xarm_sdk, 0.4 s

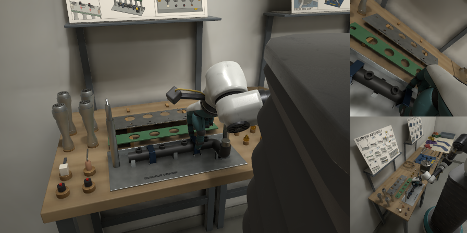R 235 -418 40, 6 0 -100, 40 -92 2, 17, tips 14 24 124, 16 68 125, 7 45 63, -10 43 56, -22 41 51. Base. Camera 188 160 393, 15 -89 -44, -99 -16 -2
arm.set_servo_cartesian([234.9, -418.2, 39.8, 178.6, -3.0, 23.5])
arm.set_gripper_position(154)
arm.move_thumb(14.2, 24.0, 123.7)
arm.move_index(15.8, 67.5, 125.3)
arm.move_middle(6.5, 45.2, 62.7)
arm.move_ring(-10.0, 42.8, 55.6)
arm.move_little(-21.8, 41.3, 50.9)
base.move(0.0, 0.0, 0.0)

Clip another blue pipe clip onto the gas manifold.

arm.set_servo_cartesian([235.5, -418.1, 35.2, 178.6, -3.0, 23.5])
arm.set_gripper_position(22)
arm.move_thumb(18.2, 46.0, 117.7)
arm.move_index(18.6, 45.7, 118.2)
arm.move_middle(6.5, 45.3, 62.7)
arm.move_ring(-10.2, 42.2, 56.0)
arm.move_little(-21.3, 40.7, 51.6)
